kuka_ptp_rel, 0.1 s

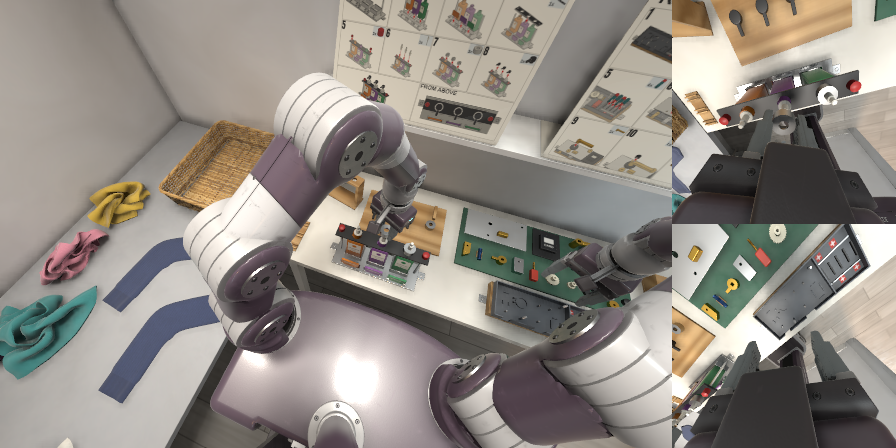R joints 33 23 15 106 1 37 -2, 376 -394 215, 0 1 -100, -53 -85 -1, 74. L joints -27 11 33 100 0 36 0, 375 27 204, 0 0 -100, -45 -89 0, 32. Torso joints 761. Base. Camera 5 23 820, 47 19 -86, 36 -93 0

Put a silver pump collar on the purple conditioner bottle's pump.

L: PTP_REL {A1 -0.04, A2 0.66, A3 0.48, A4 -0.13, A5 0.00, A6 -1.00, A7 0.04}
L: GRIP(20.3)
